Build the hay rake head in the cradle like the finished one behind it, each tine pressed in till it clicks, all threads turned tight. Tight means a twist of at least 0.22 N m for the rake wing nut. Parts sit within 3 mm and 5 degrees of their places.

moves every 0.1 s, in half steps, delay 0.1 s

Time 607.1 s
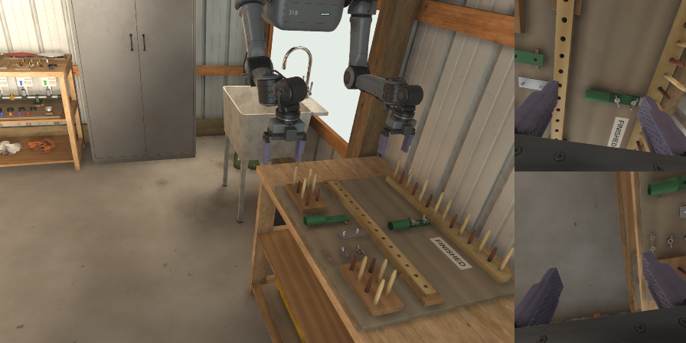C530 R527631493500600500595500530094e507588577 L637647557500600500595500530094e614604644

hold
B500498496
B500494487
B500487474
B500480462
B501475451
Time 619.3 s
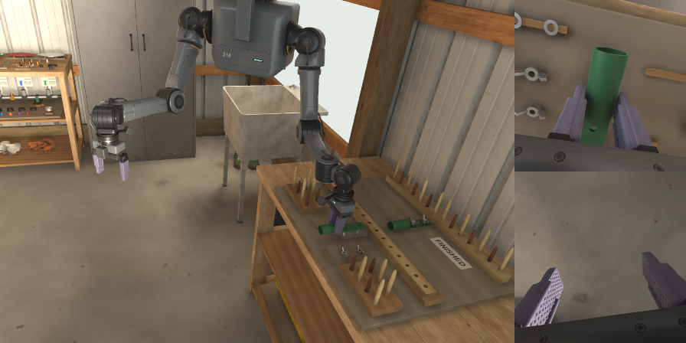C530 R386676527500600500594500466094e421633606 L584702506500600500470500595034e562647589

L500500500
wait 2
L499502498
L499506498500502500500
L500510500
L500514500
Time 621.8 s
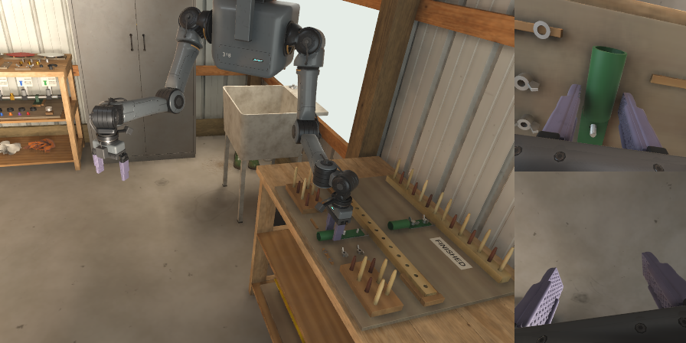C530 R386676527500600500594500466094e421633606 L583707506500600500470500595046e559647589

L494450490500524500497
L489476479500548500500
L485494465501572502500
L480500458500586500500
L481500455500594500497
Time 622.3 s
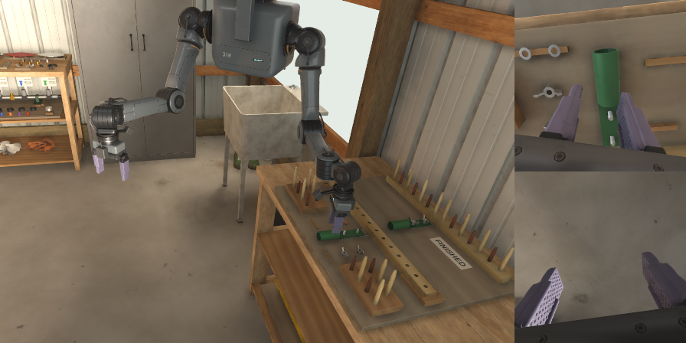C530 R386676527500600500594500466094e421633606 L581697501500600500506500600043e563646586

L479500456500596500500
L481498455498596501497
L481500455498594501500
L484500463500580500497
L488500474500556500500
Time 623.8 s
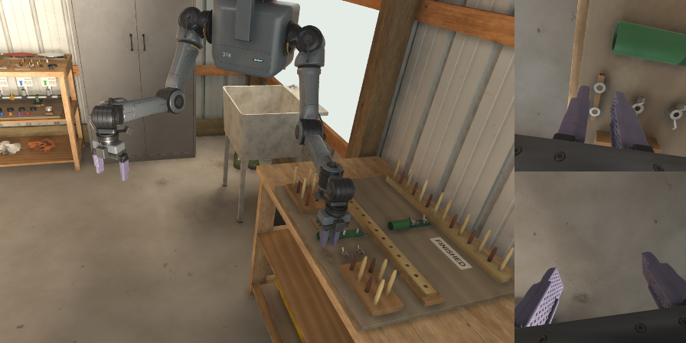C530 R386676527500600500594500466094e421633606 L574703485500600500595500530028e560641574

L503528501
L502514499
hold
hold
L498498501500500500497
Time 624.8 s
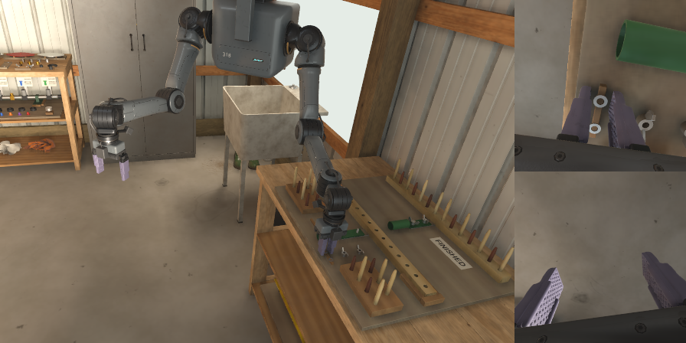C530 R386676527500600500594500466094e421633606 L574710485500600500595500530024e559640573

hold
L500500500500500500497
hold
L500500500500500500497
hold
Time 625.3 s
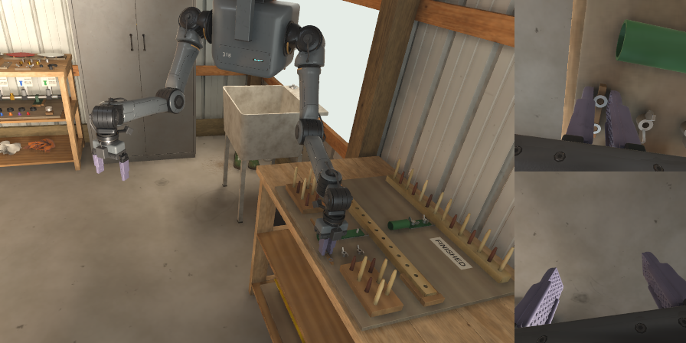C530 R386676527500600500594500466094e421633606 L574710485500600500595500530018e559640573

L500500500500500500497
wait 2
L500482500500500500496
L504462502500500500508
L516448514
L532444527
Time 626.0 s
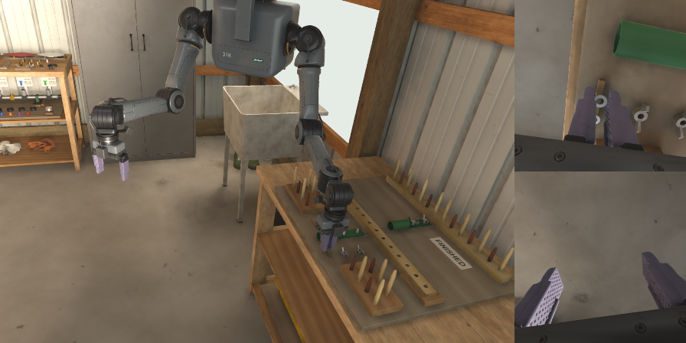C530 R386676527500600500594500466094e421633606 L574705485500600500595500530015e559641574

L555462545
L575486561
L584500572
L587502573
L583500570
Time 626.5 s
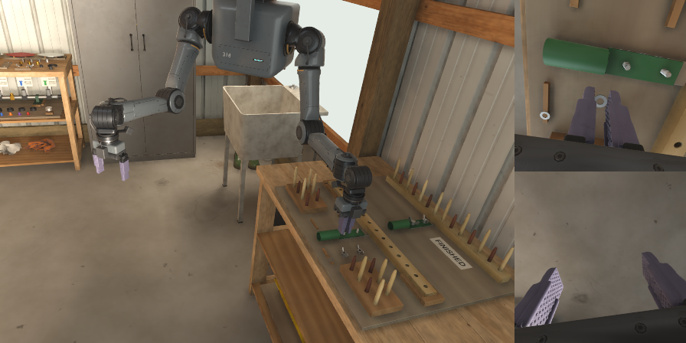C530 R386676527500600500594500466094e421633606 L592698501500600500595500530016e563646585

L576500563
L555504545
L531506526
L511506510
L504506502
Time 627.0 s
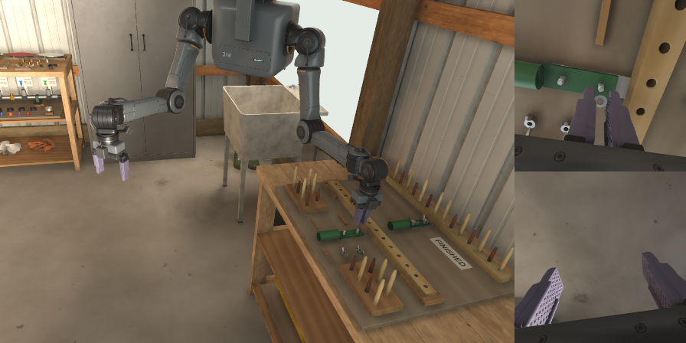C530 R386676527500600500594500466094e421633606 L607699514500600500595500530016e564648593

hold
hold
hold
L498508497
L500516496
L501524497
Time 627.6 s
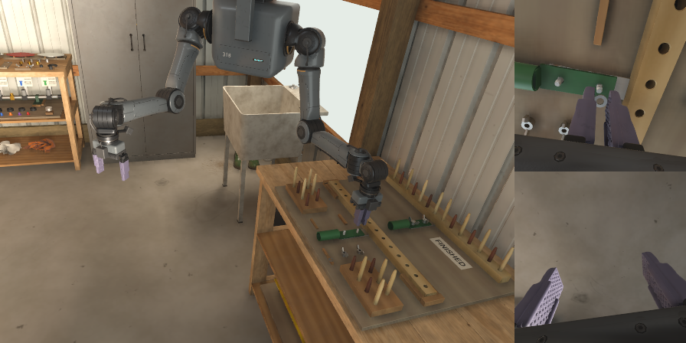C530 R386676527500600500594500466094e421633606 L608700513500600500595500530016e565648593

L500530500
L500528500
L500520500
L500518500
L500516500
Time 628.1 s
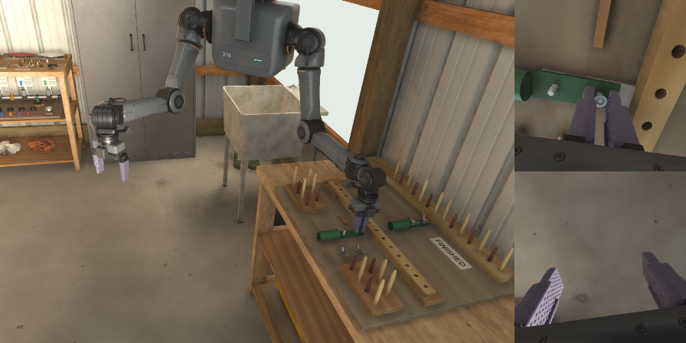C530 R386676527500600500594500466094e421633606 L608707513500600500595500530016e565648593

L500510500
hold
hold
L500500500500500500510
L500500500500500500508
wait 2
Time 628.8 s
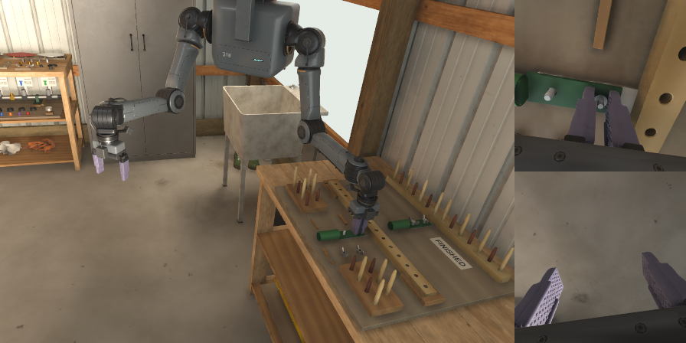C530 R386676527500600500594500466094e421633606 L608709513500600500595500530016e565648593

hold
hold
L500498500
L500484500
L500466500
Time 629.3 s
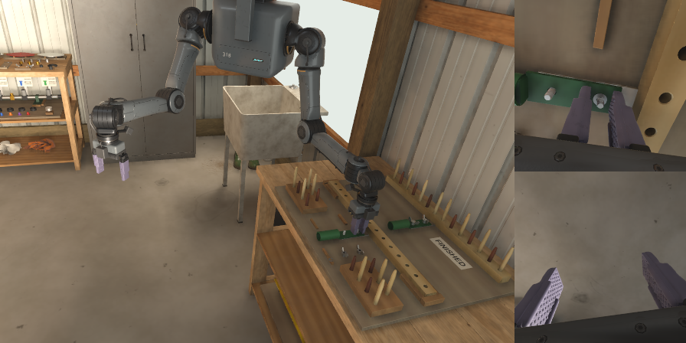C530 R386676527500600500594500466094e421633606 L608709513500600500595500530024e565648593

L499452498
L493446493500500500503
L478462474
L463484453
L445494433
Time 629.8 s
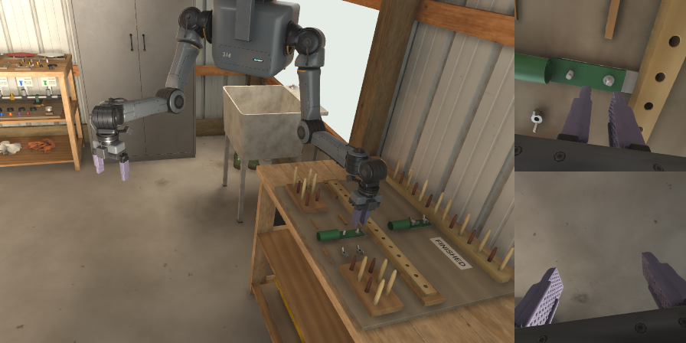C530 R386676527500600500594500466094e421633606 L604698509500600500595500530024e565647591

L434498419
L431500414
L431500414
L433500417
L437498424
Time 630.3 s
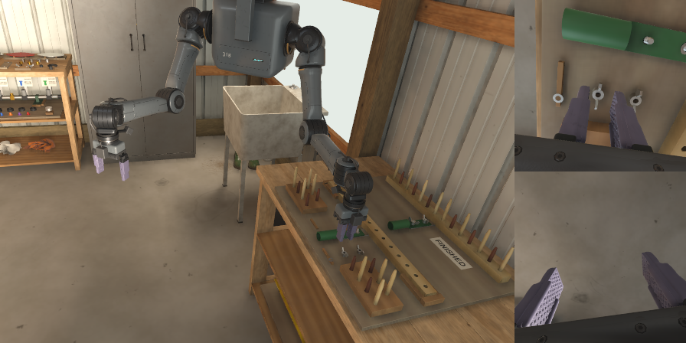C530 R386676527500600500594500466094e421633606 L586697486501600500595499530027e564641576

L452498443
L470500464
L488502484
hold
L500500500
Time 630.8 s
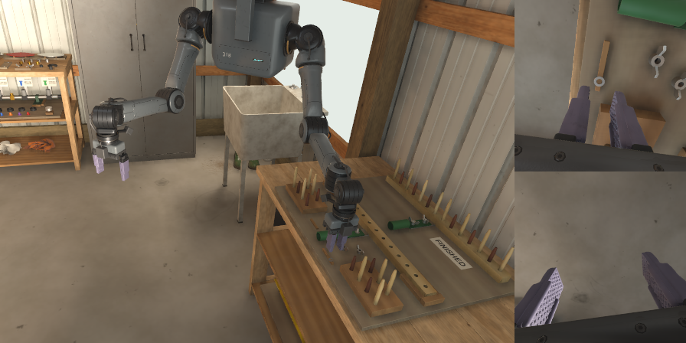C530 R386676527500600500594500466094e421633606 L577697475500600500595500530027e562634564

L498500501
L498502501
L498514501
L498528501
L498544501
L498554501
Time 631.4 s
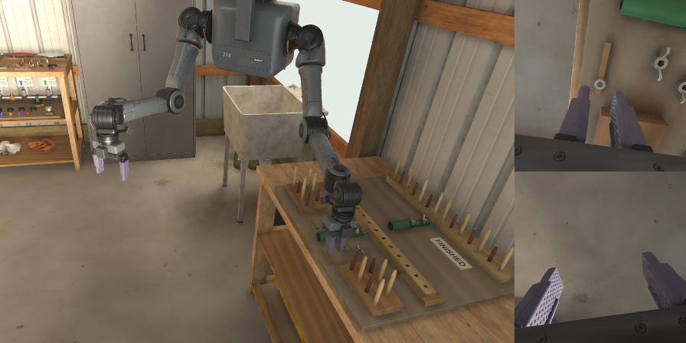C530 R386676527500600500594500466094e421633606 L577700475500600500595500530027e561634564

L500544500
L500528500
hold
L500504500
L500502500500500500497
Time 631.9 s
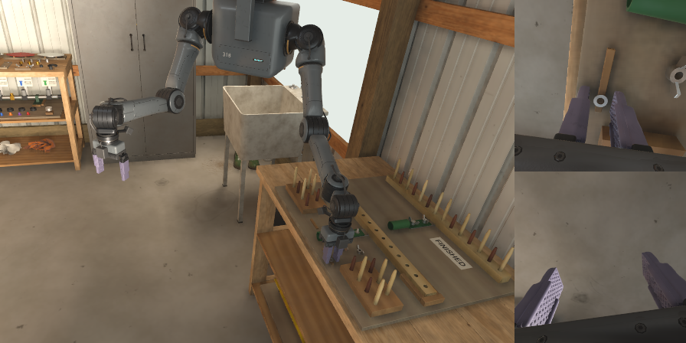C530 R386676527500600500594500466094e421633606 L577710475500600500595500530027e561633562

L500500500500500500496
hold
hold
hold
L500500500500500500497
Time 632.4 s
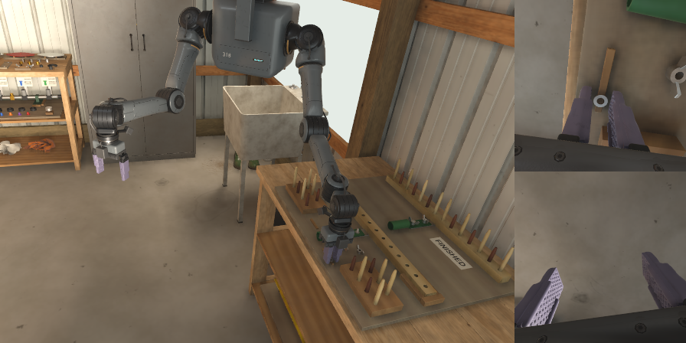C530 R386676527500600500594500466094e421633606 L577710475500600500595500530023e561633562

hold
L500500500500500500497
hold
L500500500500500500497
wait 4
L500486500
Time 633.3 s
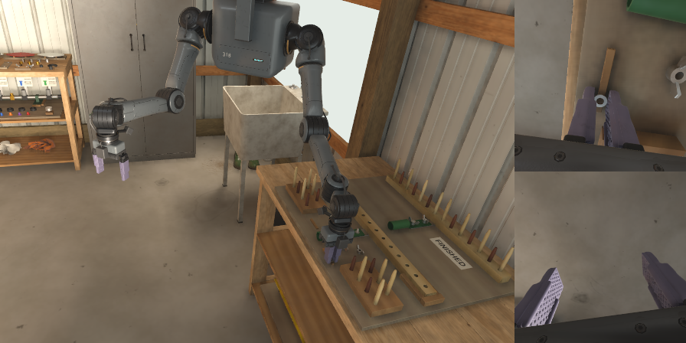C530 R386676527500600500594500466094e421633606 L577710475500600500595500530016e561633562

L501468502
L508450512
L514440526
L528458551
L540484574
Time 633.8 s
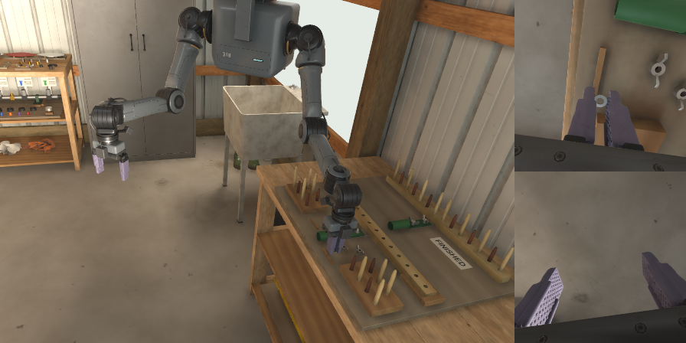C530 R386676527500600500594500466094e421633606 L578700478500600500595500530016e562637567

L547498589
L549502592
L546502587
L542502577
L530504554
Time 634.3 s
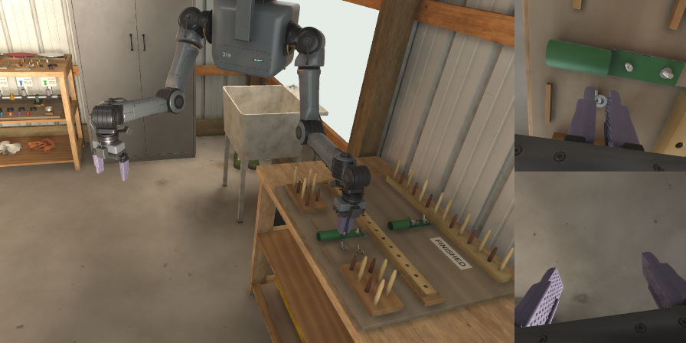C530 R386676527500600500594500466094e421633606 L590698501500600500595500530016e562646587

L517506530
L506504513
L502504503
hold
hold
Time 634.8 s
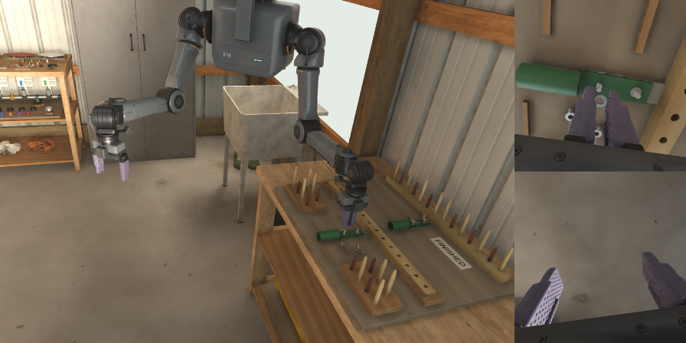C530 R386676527500600500594500466094e421633606 L595699510500600500595500530016e562648594

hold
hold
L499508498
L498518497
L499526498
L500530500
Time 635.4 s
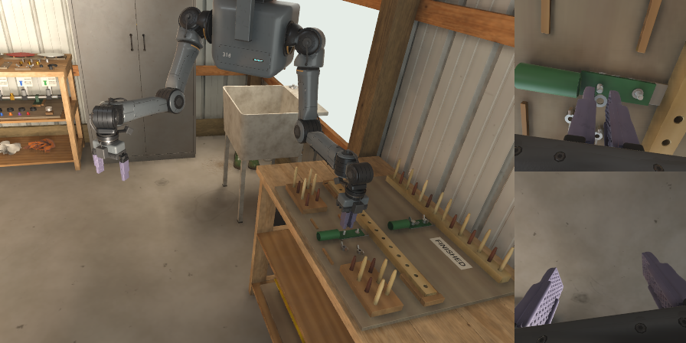C530 R386676527500600500594500466094e421633606 L594701509500600500595500530016e562648594

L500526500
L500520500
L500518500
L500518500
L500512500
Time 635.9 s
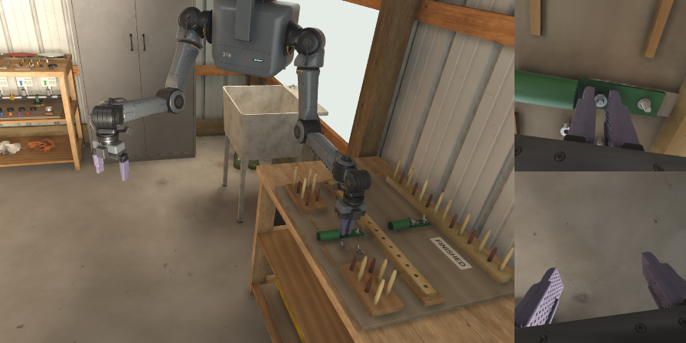C530 R386676527500600500594500466094e421633606 L594708509500600500595500530016e562648593

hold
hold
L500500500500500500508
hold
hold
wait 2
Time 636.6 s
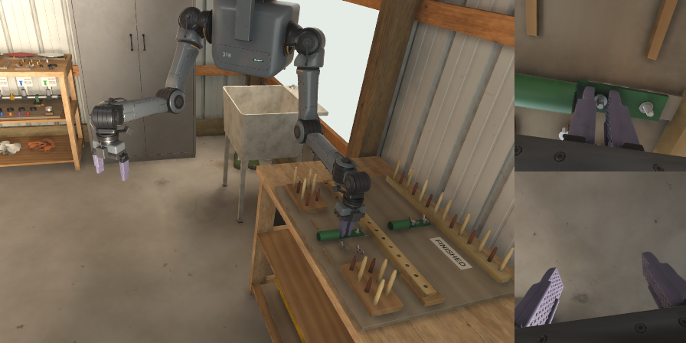C530 R386676527500600500594500466094e421633606 L594709509500600500595500530019e562648593

hold
L500492500
L500478500
L501464497
L503454493
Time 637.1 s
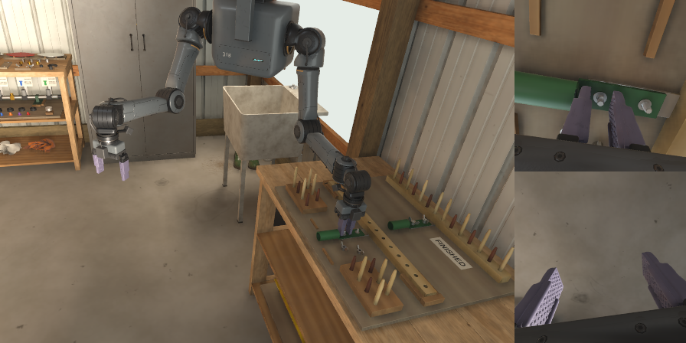C530 R386676527500600500594500466094e421633606 L594707509500600500595500530024e562648593

L510458479500500500504
L521478458
L529494438
L537498424
L534498431
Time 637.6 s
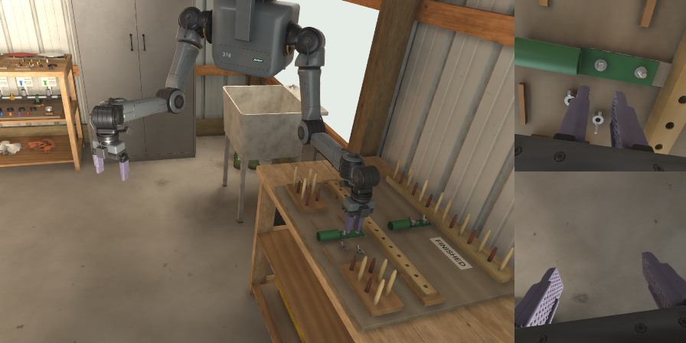C530 R386676527500600500594500466094e421633606 L599699500500600500595500530028e565645584

L524498452
L512502474
L504502491
hold
hold
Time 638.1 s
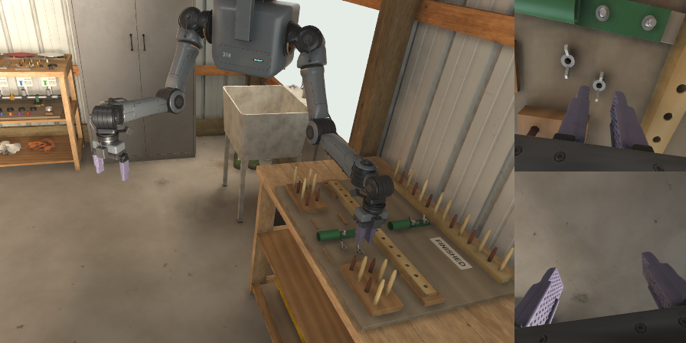C530 R386676527500600500594500466094e421633606 L604699489500600500595500530028e570638572

hold
hold
L500512500
L499526498
L499542498
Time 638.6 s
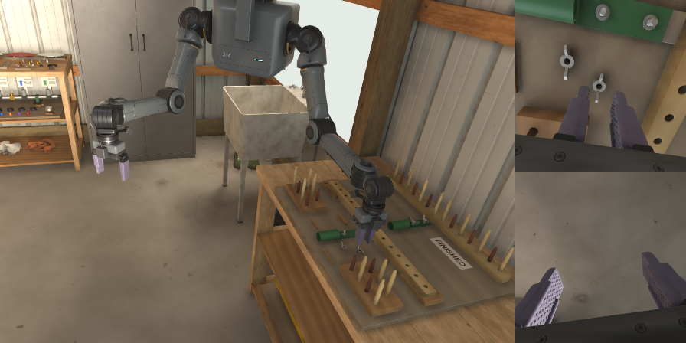C530 R386676527500600500594500466094e421633606 L604701489500600500595500530028e570639573

L500550500
L500542500
L500528500
hold
hold
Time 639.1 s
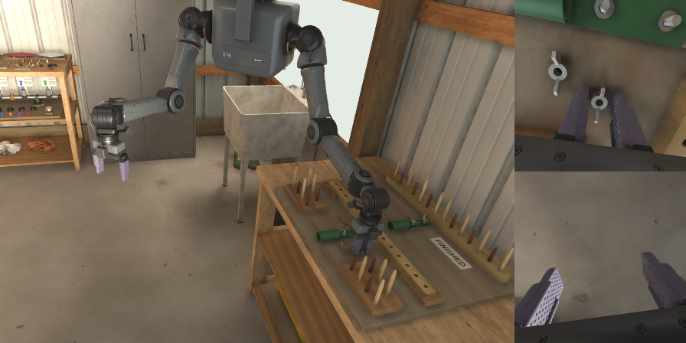C530 R386676527500600500594500466094e421633606 L604711489500600500595500530028e571637571

L500500500500500500472
L498502501
hold
hold
hold
hold
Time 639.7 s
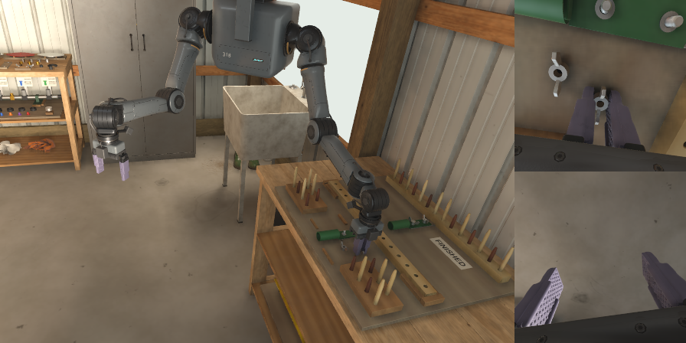C530 R386676527500600500594500466094e421633606 L604711489500600500595500530017e571637571

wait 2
L500482500
L500460500500498500500
L501438502500490500500
L503428505500478500500
L502448511500452500500
